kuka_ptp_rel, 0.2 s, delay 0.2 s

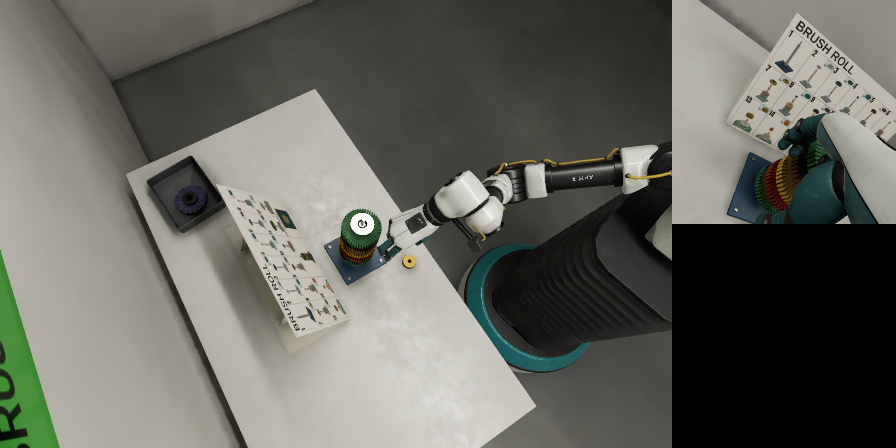R joints 39 42 102 30 -99 22, 536 -464 238, 0 0 -100, 94 -33 0, 68, tips 15 5 125, 24 89 126, 6 88 126, -10 41 65, -22 40 58. Torso joints 287. Base. Camera 870 -367 1145, -26 -26 -93, -74 67 2

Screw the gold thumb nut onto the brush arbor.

PTP_REL {A1 -8.81, A2 1.09, A3 3.10, A4 -2.02, A5 5.49, A6 4.66}
GRIP(68.4)
SET_little({little_x -0.4, little_y -1.1, little_z 0.8})
